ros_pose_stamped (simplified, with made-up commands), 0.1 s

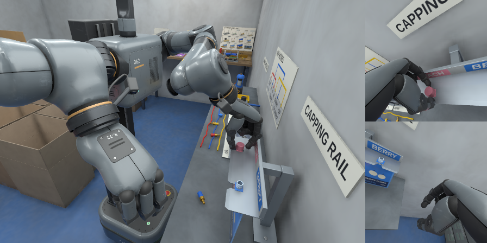R 434 -495 1091, -1 -1 -100, 95 -31 -1, 13, tips 17 26 123, 25 67 125, 6 44 75, -13 40 67. L 552 -212 1058, 1 0 -100, -79 -61 -1, 13, tips 16 -25 123, 25 -67 124, 6 -43 74, -13 -40 67. Base. Camera 564 -643 1358, -33 79 -51, 91 41 3
right_pose: {position: {x: 0.4340, y: -0.4945, z: 1.0911}, orientation: {x: 0.809, y: 0.587, z: -0.005, w: 0.000}}
right_gripper: {position: 0.0128}
right_thumb: {thumb_x: 0.0168, thumb_y: 0.0259, thumb_z: 0.1235}
right_index: {index_x: 0.0253, index_y: 0.0665, index_z: 0.1250}
right_middle: {middle_x: 0.0056, middle_y: 0.0439, middle_z: 0.0748}
right_ring: {ring_x: -0.0131, ring_y: 0.0402, ring_z: 0.0667}
left_pose: {position: {x: 0.5517, y: -0.2122, z: 1.0579}, orientation: {x: -0.896, y: 0.443, z: -0.003, w: 0.003}}
left_gripper: {position: 0.0134}
left_thumb: {thumb_x: 0.0164, thumb_y: -0.0253, thumb_z: 0.1235}
left_index: {index_x: 0.0253, index_y: -0.0671, index_z: 0.1245}
left_middle: {middle_x: 0.0056, middle_y: -0.0434, middle_z: 0.0745}
left_ring: {ring_x: -0.0131, ring_y: -0.0404, ring_z: 0.0665}
base: {forward: 0.0000, left: 0.0000, turn_left: 0.000}

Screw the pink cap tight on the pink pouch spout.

right_pose: {position: {x: 0.4343, y: -0.4942, z: 1.0911}, orientation: {x: 0.809, y: 0.587, z: -0.005, w: 0.000}}
right_gripper: {position: 0.0130}
right_thumb: {thumb_x: 0.0171, thumb_y: 0.0257, thumb_z: 0.1234}
right_index: {index_x: 0.0256, index_y: 0.0672, index_z: 0.1251}
right_middle: {middle_x: 0.0056, middle_y: 0.0441, middle_z: 0.0743}
right_ring: {ring_x: -0.0132, ring_y: 0.0403, ring_z: 0.0662}
left_pose: {position: {x: 0.5527, y: -0.2109, z: 1.0568}, orientation: {x: -0.888, y: 0.459, z: 0.001, w: 0.005}}
left_gripper: {position: 0.0078}
left_thumb: {thumb_x: 0.0173, thumb_y: -0.0299, thumb_z: 0.1235}
left_index: {index_x: 0.0253, index_y: -0.0639, index_z: 0.1245}
left_middle: {middle_x: 0.0056, middle_y: -0.0434, middle_z: 0.0746}
left_ring: {ring_x: -0.0132, ring_y: -0.0405, ring_z: 0.0666}
base: {forward: 0.0001, left: 0.0000, turn_left: 0.000}
